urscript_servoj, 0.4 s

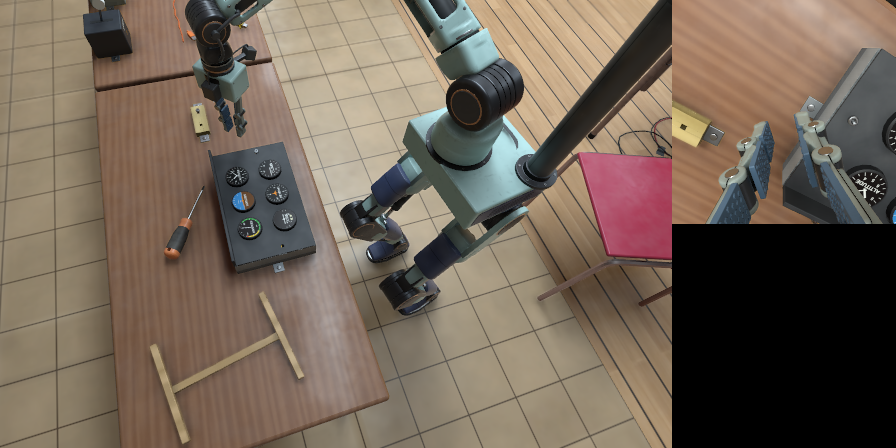R joints 77 57 63 94 125 -66 144, 454 -316 96, 0 0 -100, -60 80 0, 24. Torso joints 283. Base. Camera 570 371 874, -25 -39 -89, -89 45 6
servoj([1.3484, 0.9891, 1.1053, 1.6450, 2.1833, -1.1467, 2.5112])
rq_move(211)
set_torso([0.283])
set_base([0.000, 0.000, 0.0000])

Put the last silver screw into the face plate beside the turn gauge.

servoj([1.2641, 1.1453, 1.0861, 1.2575, 2.1451, -1.2895, 2.0101])
